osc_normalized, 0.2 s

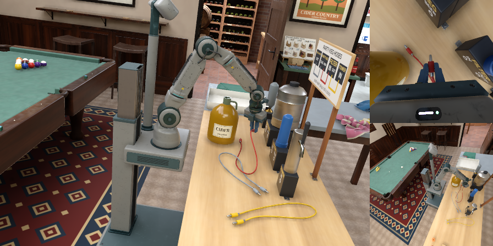R 517 131 132, 14 20 -97, 81 -58 0, 15. Base. Camera 253 -1494 797, -7 92 -39, 99 12 11

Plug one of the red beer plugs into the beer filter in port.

[-0.024, -0.136, 0.087, -0.078, 0.063, -0.258, 1.00, 0.000, 0.000, 0.000]
